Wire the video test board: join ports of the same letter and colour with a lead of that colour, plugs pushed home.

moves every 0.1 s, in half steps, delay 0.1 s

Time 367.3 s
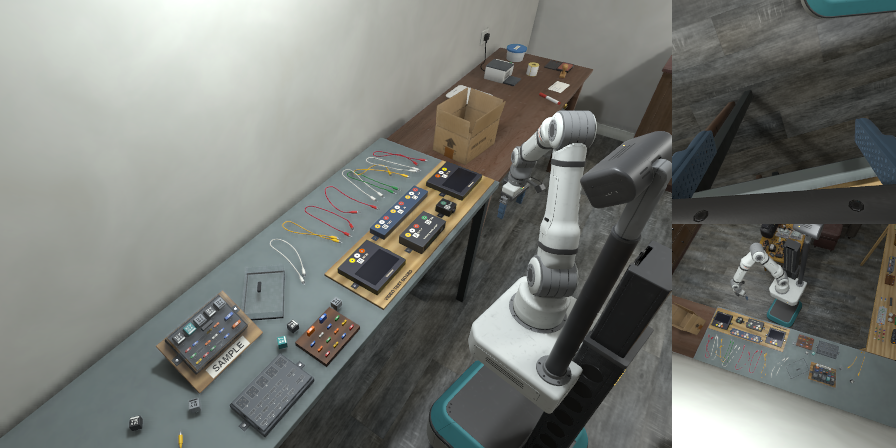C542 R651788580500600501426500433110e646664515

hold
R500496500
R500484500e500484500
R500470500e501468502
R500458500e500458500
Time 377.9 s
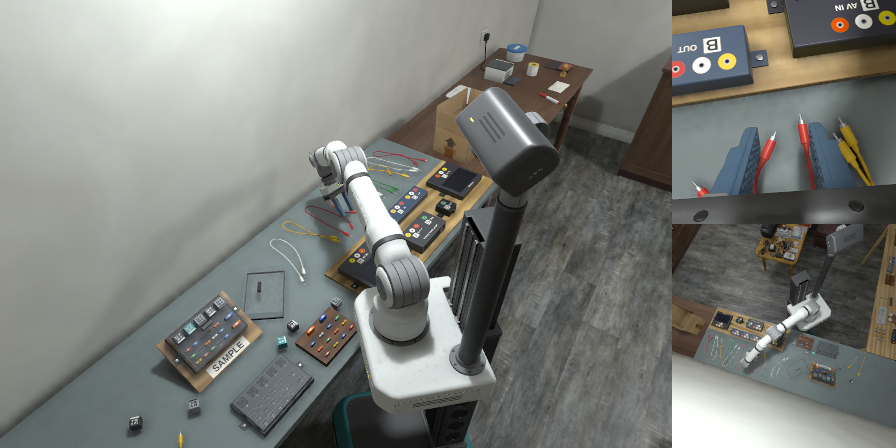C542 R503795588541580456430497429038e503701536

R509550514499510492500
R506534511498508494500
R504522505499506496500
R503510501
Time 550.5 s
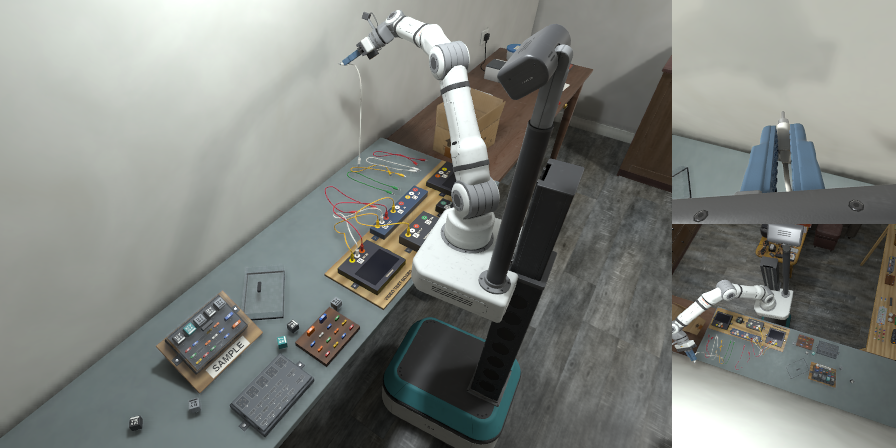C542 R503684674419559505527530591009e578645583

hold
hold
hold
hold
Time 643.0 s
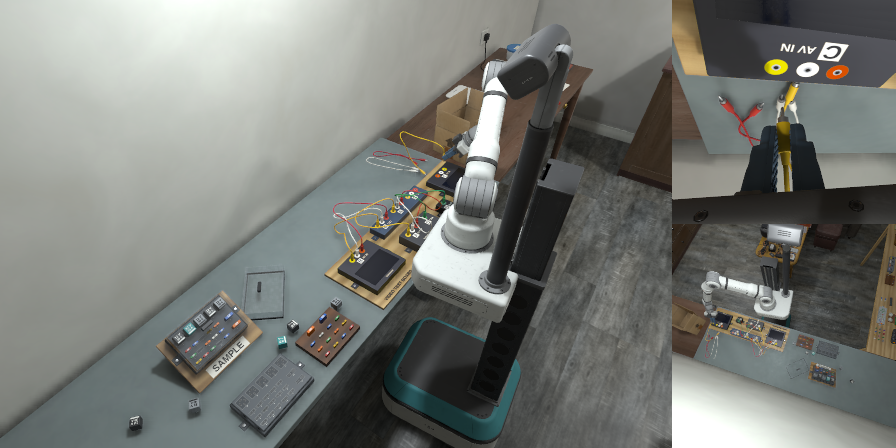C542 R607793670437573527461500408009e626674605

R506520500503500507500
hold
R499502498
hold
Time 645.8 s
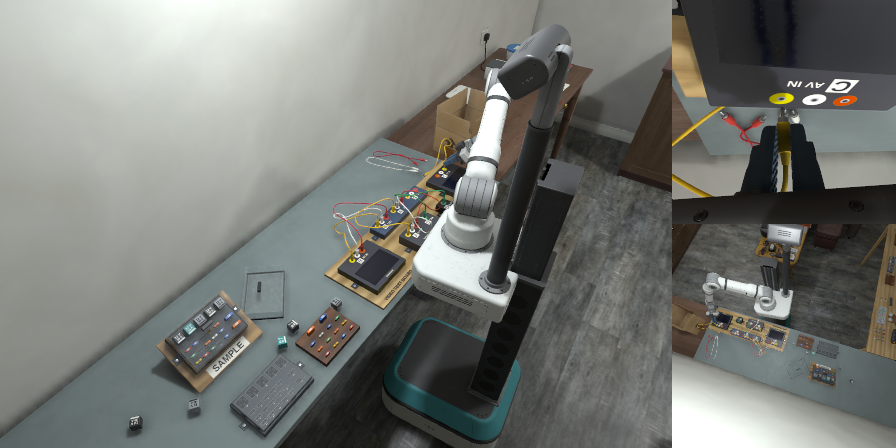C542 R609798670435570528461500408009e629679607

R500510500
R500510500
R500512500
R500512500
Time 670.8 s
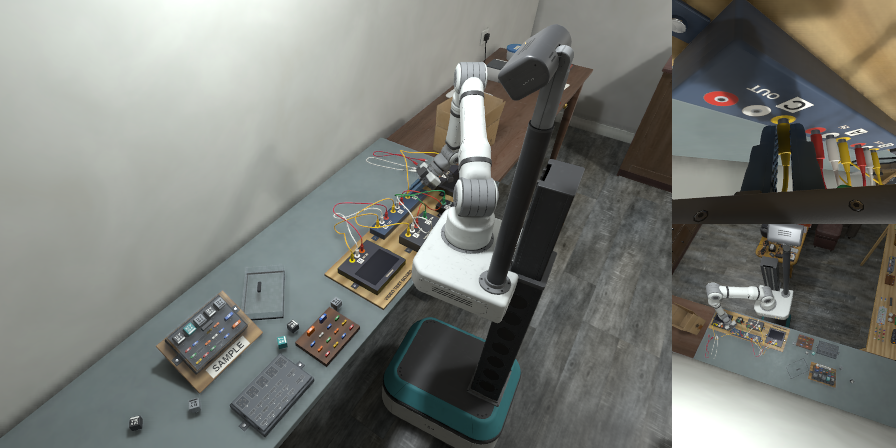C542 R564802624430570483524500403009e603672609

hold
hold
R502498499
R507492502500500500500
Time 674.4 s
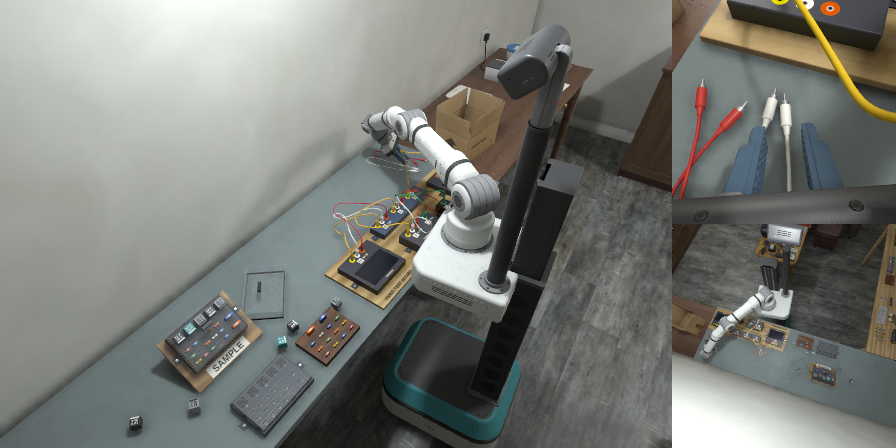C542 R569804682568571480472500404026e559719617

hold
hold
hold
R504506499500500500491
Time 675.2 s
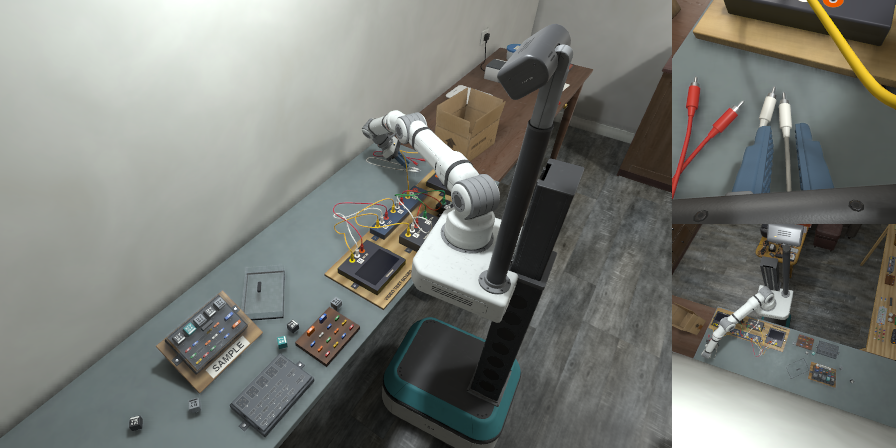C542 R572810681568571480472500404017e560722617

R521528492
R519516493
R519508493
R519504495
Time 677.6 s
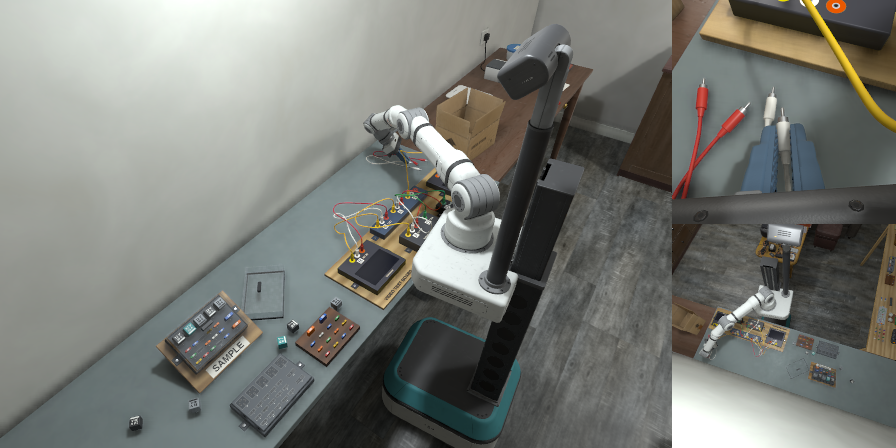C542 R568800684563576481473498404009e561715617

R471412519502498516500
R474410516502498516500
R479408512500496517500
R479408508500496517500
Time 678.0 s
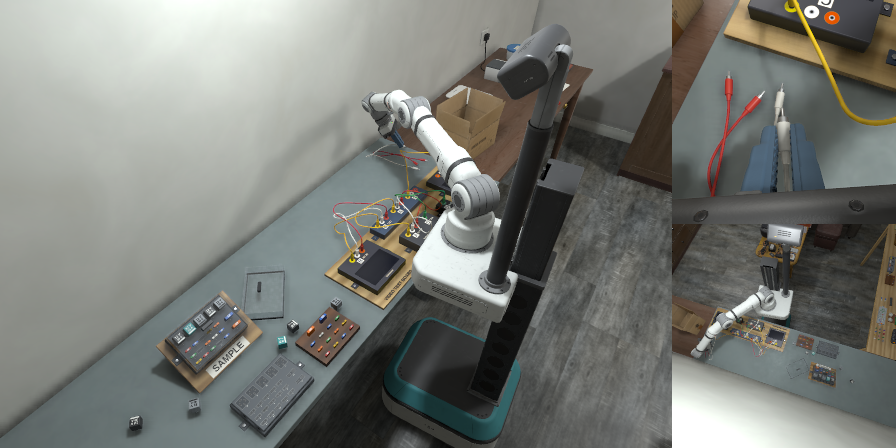C542 R563783687555582483475497403009e561705616

R478408504502498516500
R475408501502498516500
R473408497502496516500
R471406496502496516500
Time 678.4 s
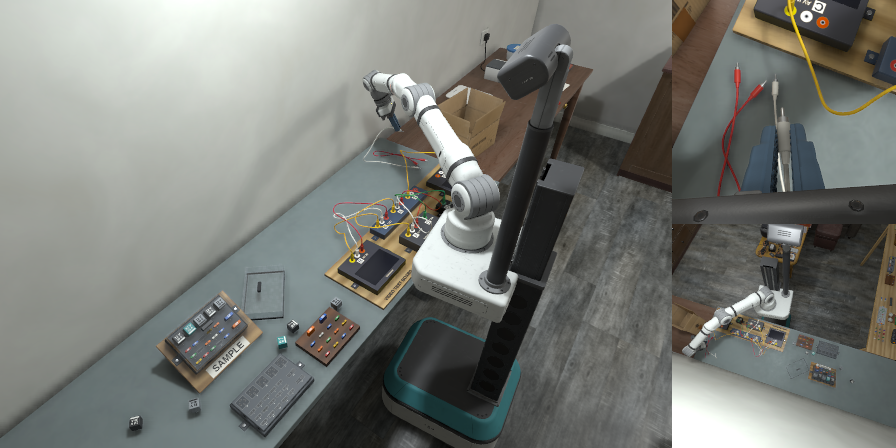C542 R557760688543589486479495402009e563688611

R467406493500498517500
R467408491500498517500
R466408489500498517500
R465408487502496516500
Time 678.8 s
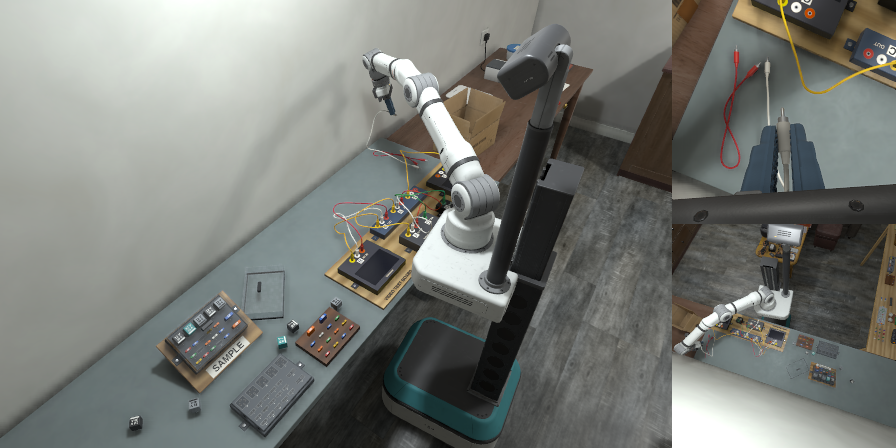C542 R550740686532594487482493402009e564678607

R465412485502496516500
R462414484500498517500
R457420477500498517500
R451426471502496516500
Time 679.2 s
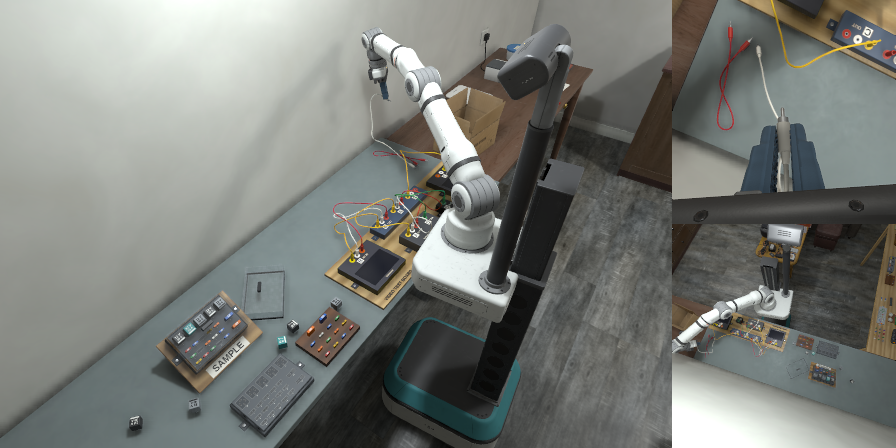C542 R542722682520597489485492401009e564672603

R446430463502496516500
R442436460501498519500
R444444459500498517500
R447450462501498515500
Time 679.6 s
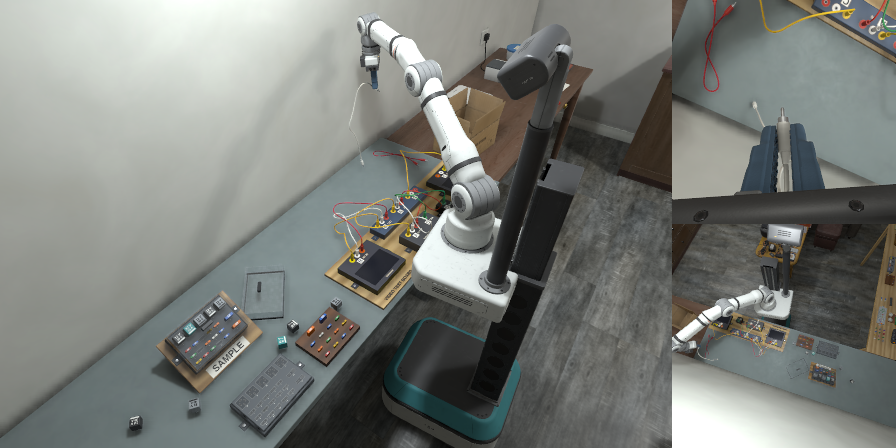C542 R529708674508599491489491401009e563663596

R459464470500498511500
R477478483501498508500
R491492493
hold
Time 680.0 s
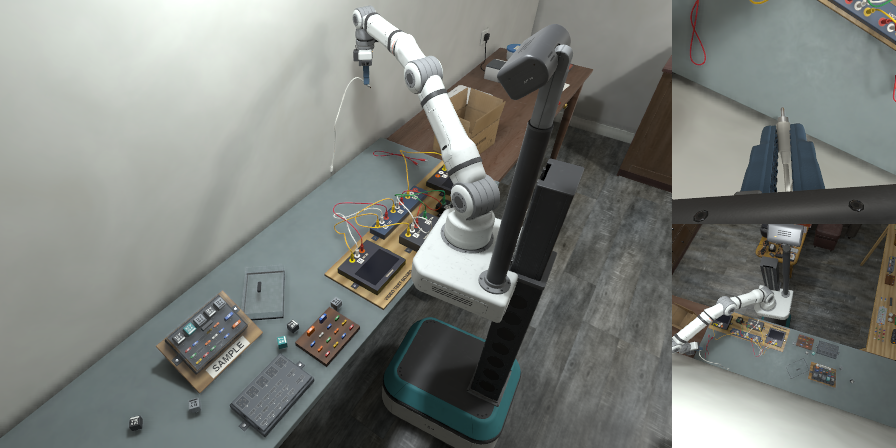C542 R523702670502600491491492401009e562660593

hold
R501500502
hold
hold
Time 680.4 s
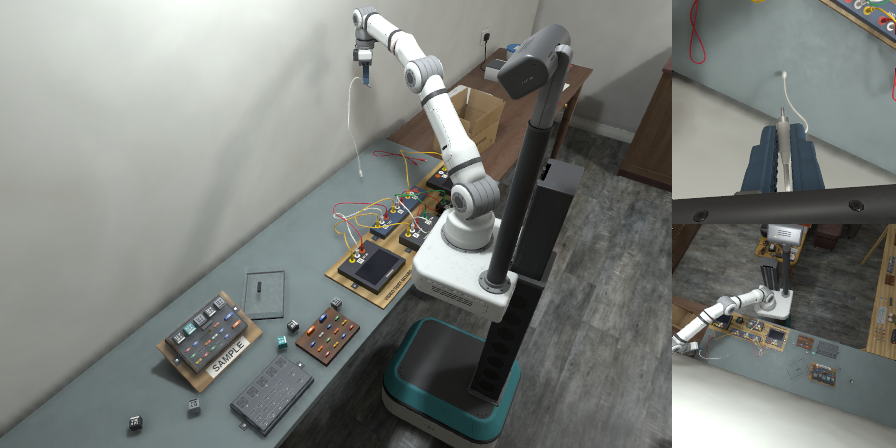C542 R523702670502600491491492401009e562660593

hold
hold
hold
hold
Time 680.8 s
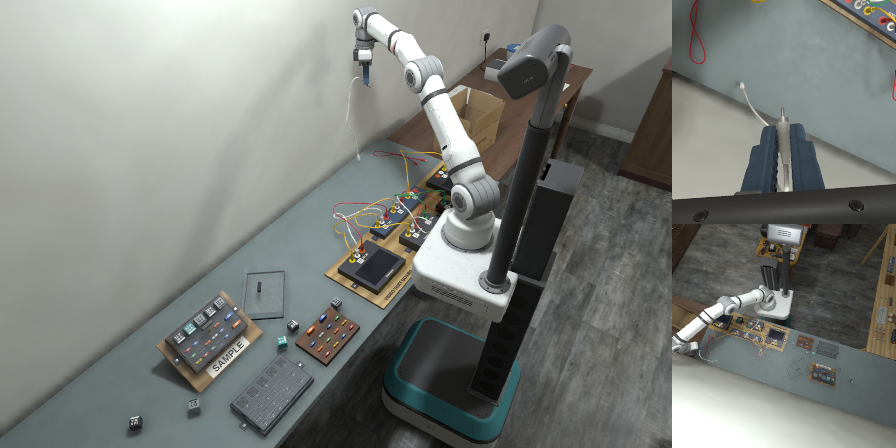C542 R523702670502600491491492401009e562660593

hold
hold
hold
hold
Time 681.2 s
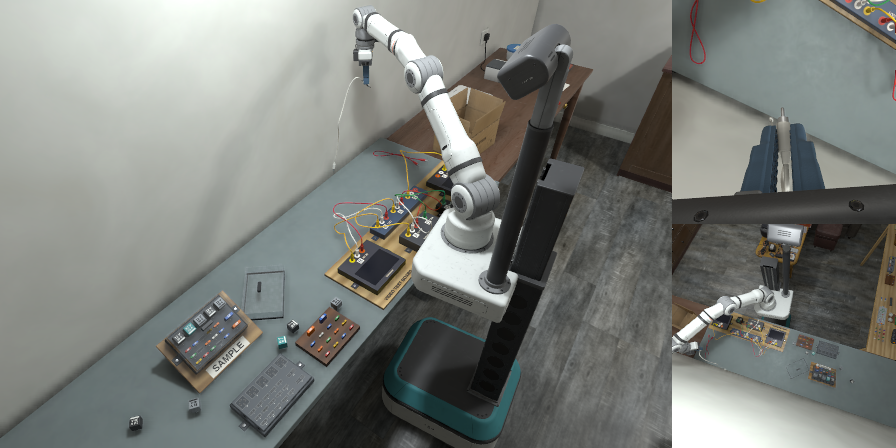C542 R523702670502600491491492401009e562660593

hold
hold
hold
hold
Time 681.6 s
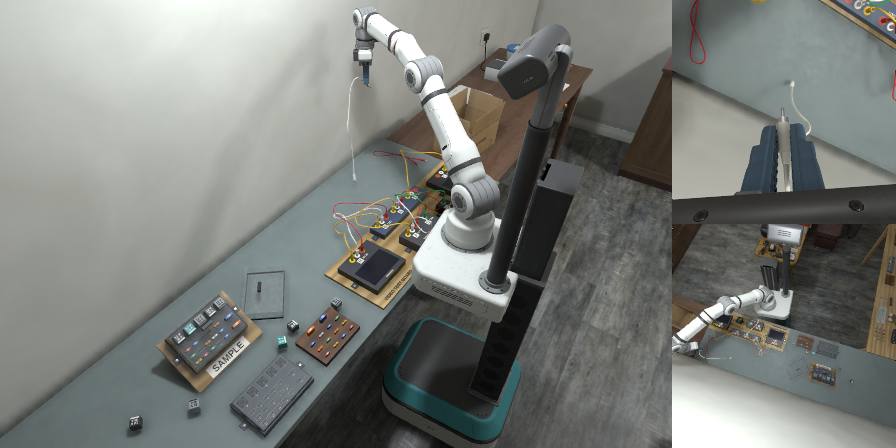C542 R523702670502600491491492401009e562660593

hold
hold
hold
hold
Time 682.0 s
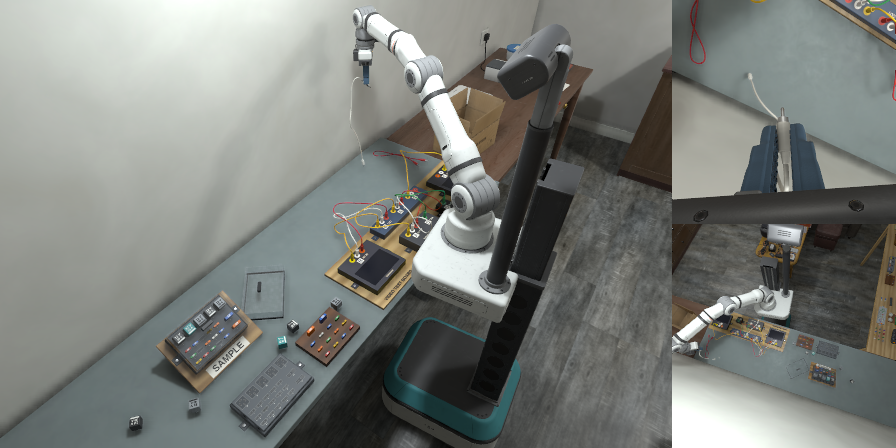C542 R523702670502600491491492401009e562660593

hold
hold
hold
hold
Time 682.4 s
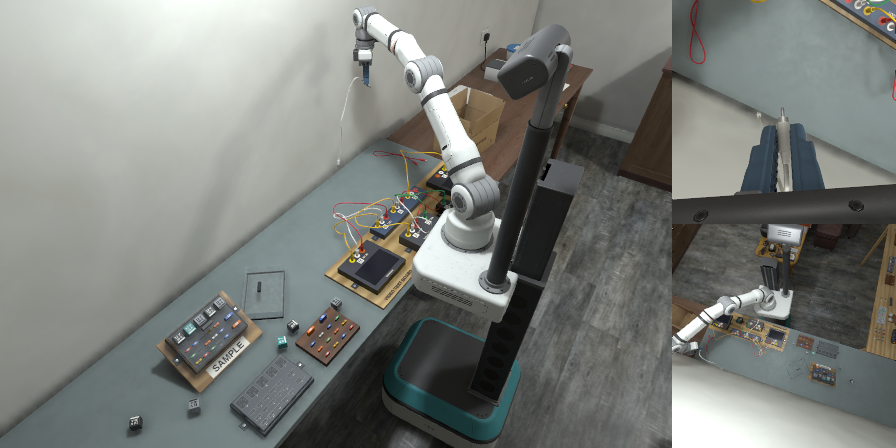C542 R523702670502600491491492401009e562660593

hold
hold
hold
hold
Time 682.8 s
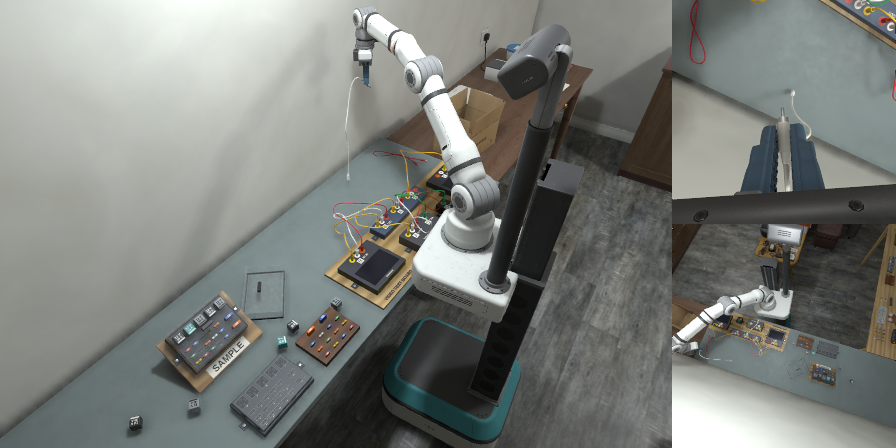C542 R523702670502600491491492401009e562660593

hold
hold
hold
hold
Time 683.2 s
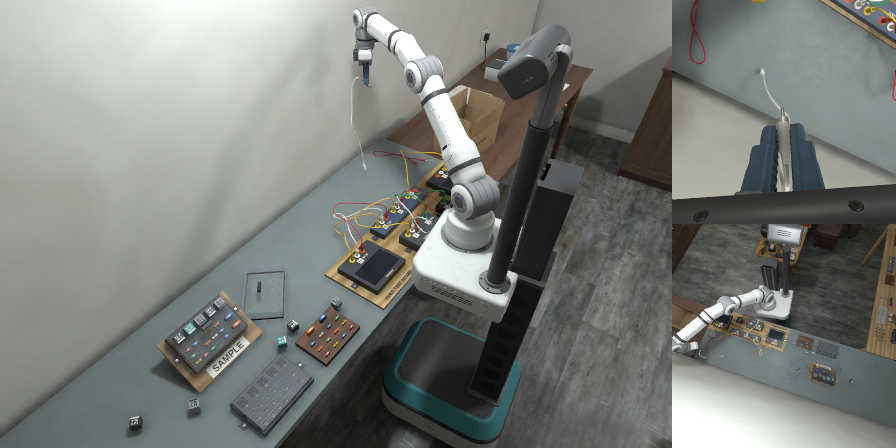C542 R523702670502600491491492401009e562660593

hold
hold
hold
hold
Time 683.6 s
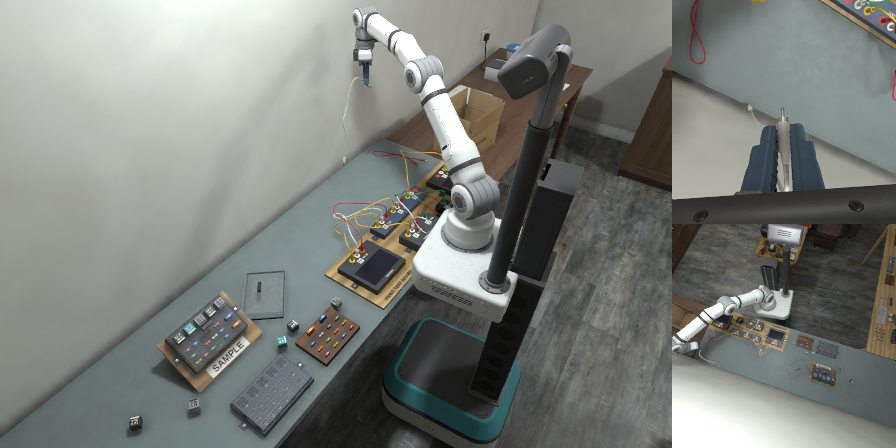C542 R523702670502600491491492401009e562660593

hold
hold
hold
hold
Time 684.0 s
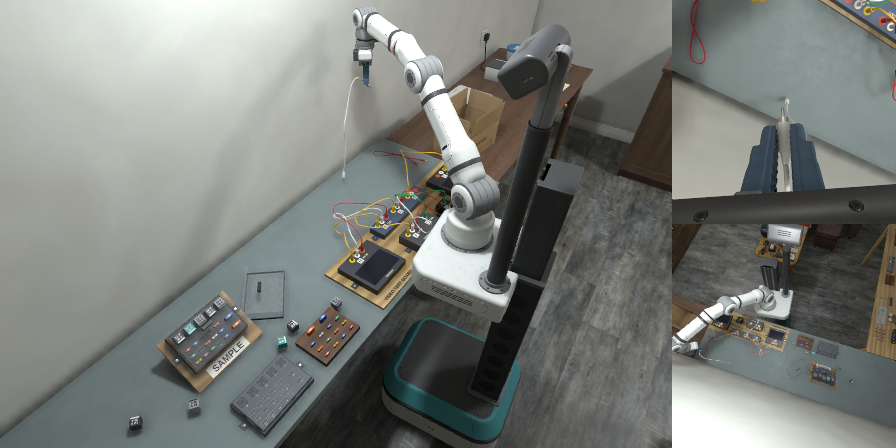C542 R523702670502600491491492401009e562660593

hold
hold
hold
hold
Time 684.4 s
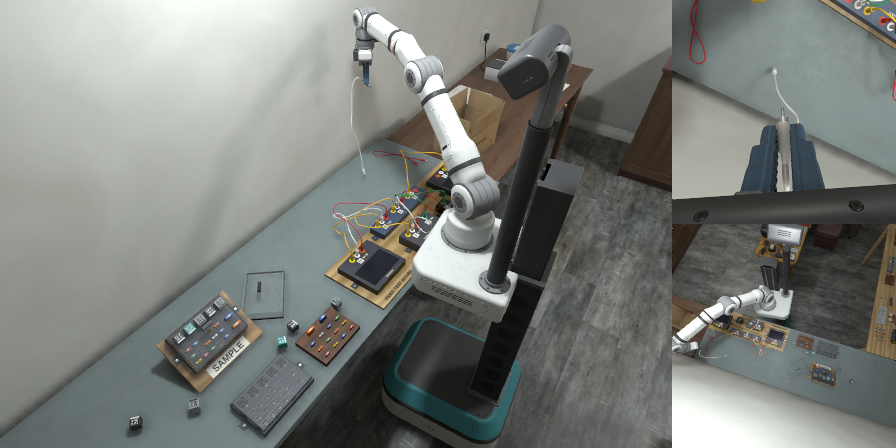C542 R523702670502600491491492401009e562660593

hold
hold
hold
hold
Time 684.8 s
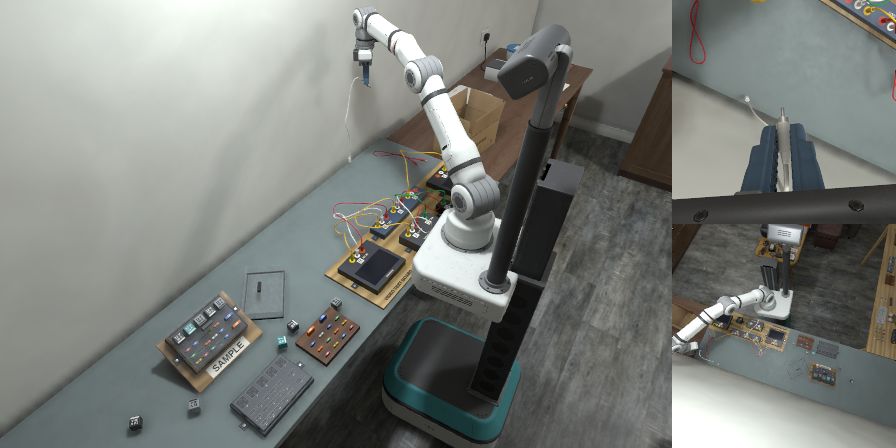C542 R523702670502600491491492401009e562660593

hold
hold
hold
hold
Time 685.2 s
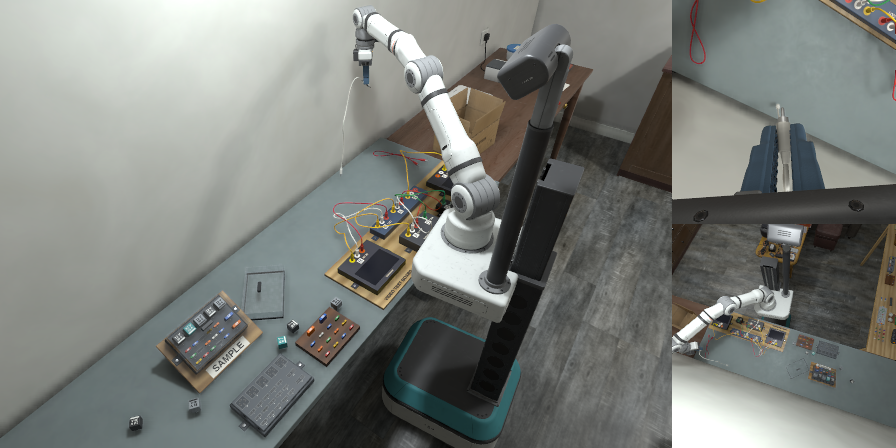C542 R523702670502600491491492401009e562660593

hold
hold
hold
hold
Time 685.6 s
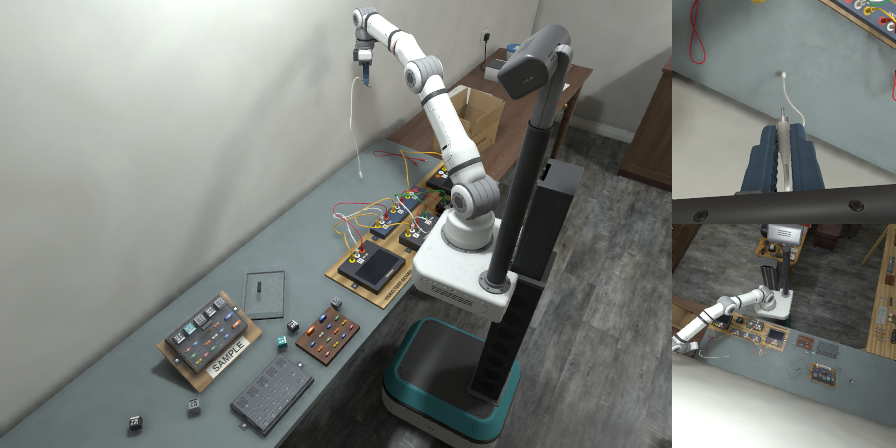C542 R523702670502600491491492401009e562660593

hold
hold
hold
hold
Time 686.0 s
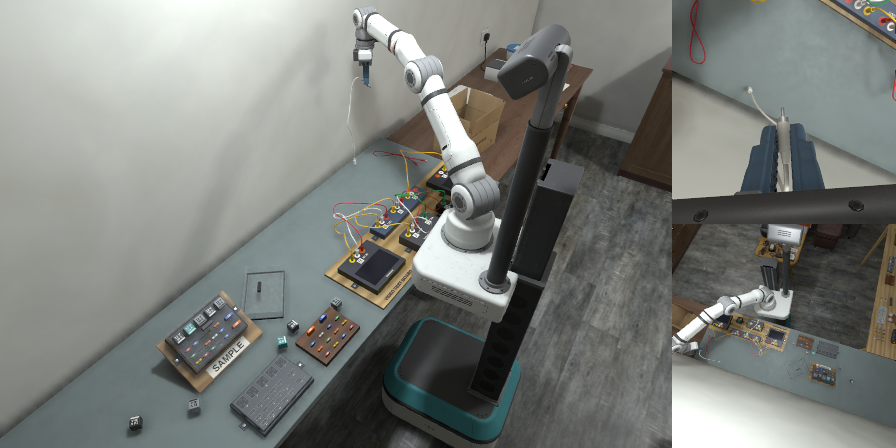C542 R523702670502600491491492401009e562660593

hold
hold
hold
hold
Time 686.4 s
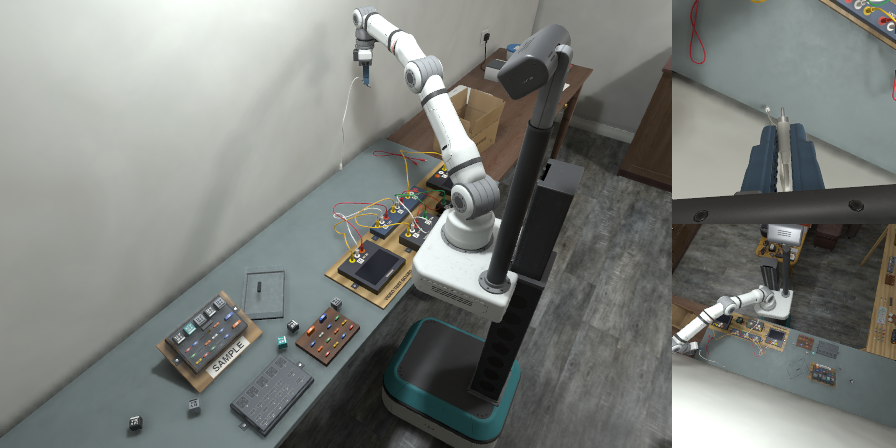C542 R523702670502600491491492401009e562660593

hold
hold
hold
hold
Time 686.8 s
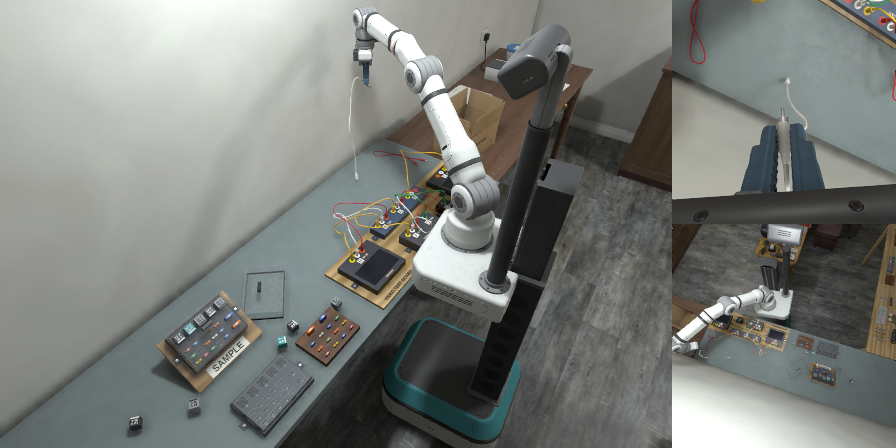C542 R523702670502600491491492401009e562660593

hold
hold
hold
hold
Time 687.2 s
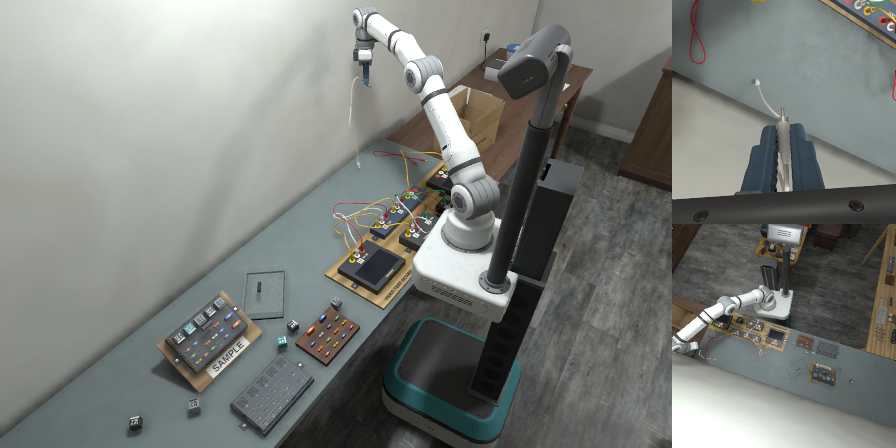C542 R523702670502600491491492401009e562660593

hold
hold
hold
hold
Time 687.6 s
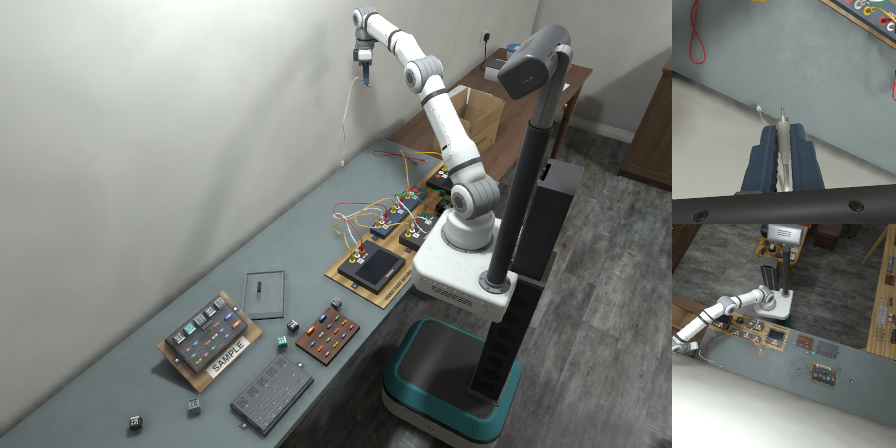C542 R523702670502600491491492401009e562660593

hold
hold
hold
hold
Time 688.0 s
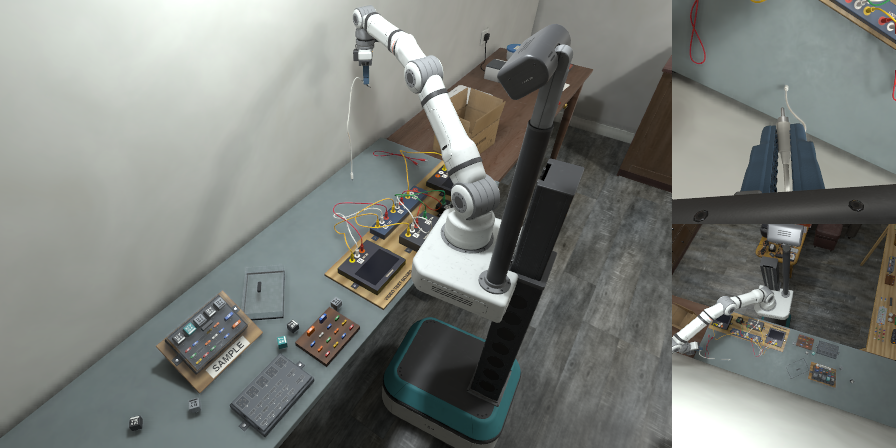C542 R523702670502600491491492401009e562660593

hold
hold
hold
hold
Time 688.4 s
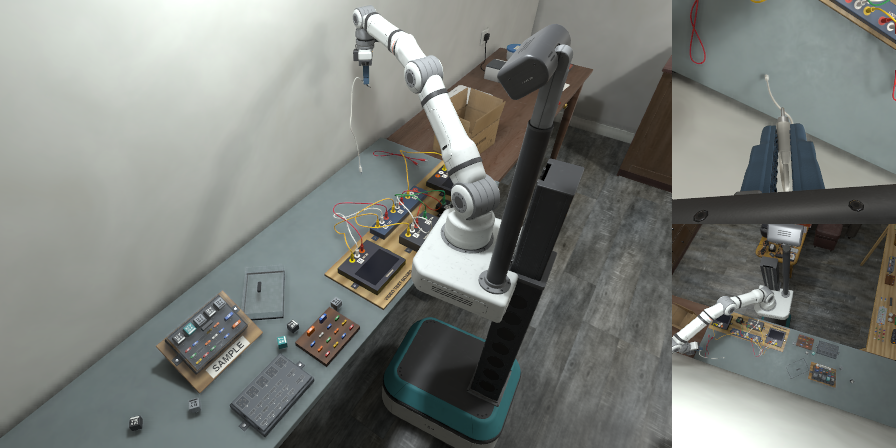C542 R523702670502600491491492401009e562660593

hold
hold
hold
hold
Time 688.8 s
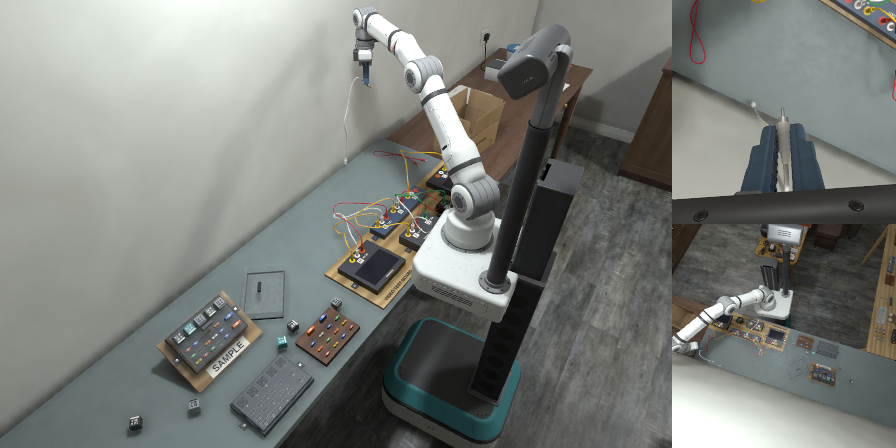C542 R523702670502600491491492401009e562660593

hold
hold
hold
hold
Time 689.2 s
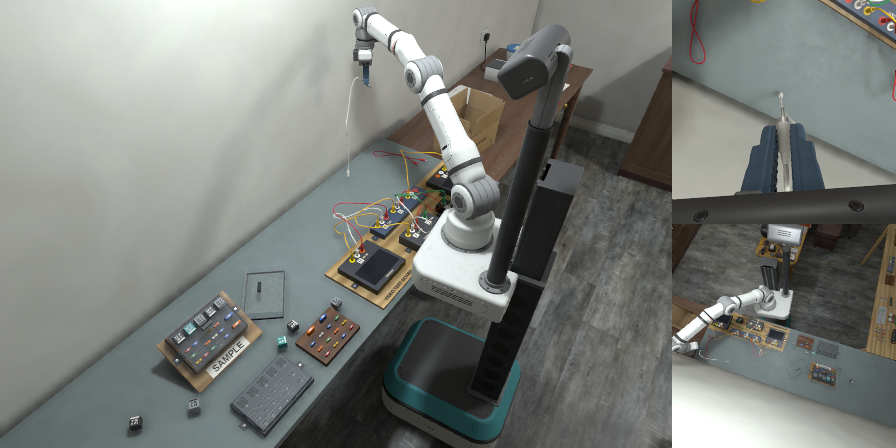C542 R523702670502600491491492401009e562660593

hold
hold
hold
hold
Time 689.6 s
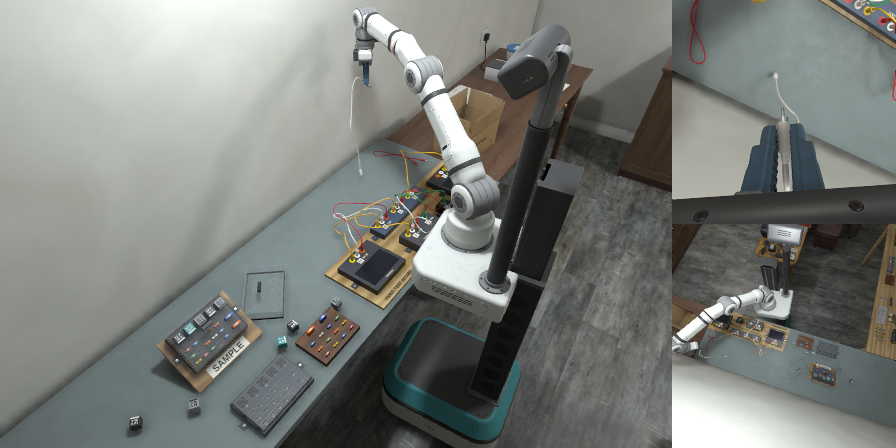C542 R523702670502600491491492401009e562660593

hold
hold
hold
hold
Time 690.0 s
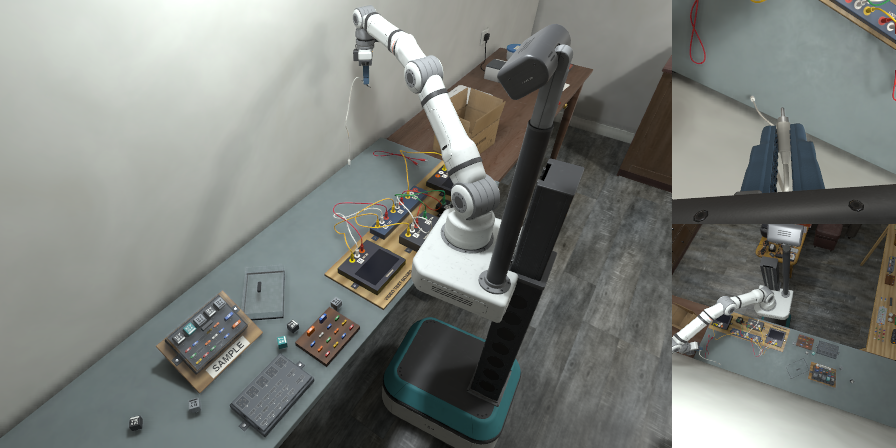C542 R523702670502600491491492401009e562660593

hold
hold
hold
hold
